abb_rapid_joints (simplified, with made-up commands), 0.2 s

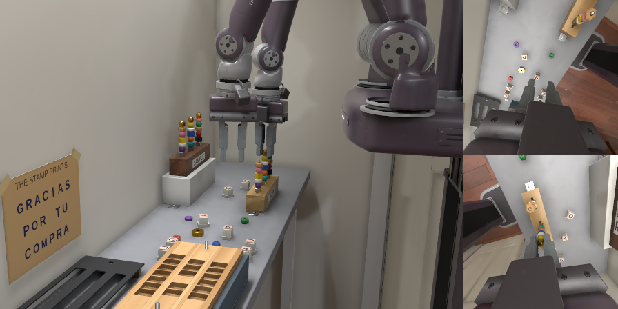R joints -21 14 41 111 0 14 -59, 329 -87 128, -1 0 -100, 98 -19 -1, 15. L joints -11 11 39 105 1 24 -69, 373 126 164, 0 -1 -100, -98 -19 1, 26. Torso joints 766. Base. Camera 183 1201 424, 17 -96 -23, -98 -18 2
T_ROB_R: MoveAbsJ [-20.7,14.2,40.6,111.2,0.2,14.4,-58.7], v10, fine, tool0;
T_ROB_R: g_MoveTo 15.3;
T_ROB_L: MoveAbsJ [-11.1,11.0,39.1,105.5,0.9,24.5,-68.8], v10, fine, tool0;
T_ROB_L: g_MoveTo 25.6;
Set_torso [765.9];
Set_base [0.0,0.0,0.0];

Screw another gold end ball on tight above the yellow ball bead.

T_ROB_R: MoveAbsJ [-20.6,14.3,40.3,111.4,1.1,14.3,-30.2], v10, fine, tool0;
T_ROB_R: g_MoveTo 10.9;
Set_base [-0.1,0.0,0.0];
